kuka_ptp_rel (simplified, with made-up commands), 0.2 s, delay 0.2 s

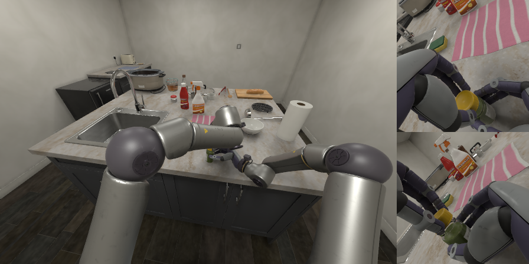R joints 7 38 112 117 51 -82, 547 -31 58, 12 98 -17, 99 -12 -1, 35, tips 17 22 137, 25 74 138, 6 74 138, -14 71 134. L joints -43 41 89 -57 64 98, 548 -23 106, -1 0 -100, -88 -47 1, 30, tips 16 -26 137, 24 -73 138, 5 -73 138, -11 -28 70. Camera 57 6 549, 80 6 -59, 7 -100 0

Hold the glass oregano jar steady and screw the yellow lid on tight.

R: GRIP(20.5)
L: PTP_REL {A1 2.90, A2 -2.65, A3 2.40, A4 3.81, A5 -11.32, A6 -19.43}
L: GRIP(15.8)
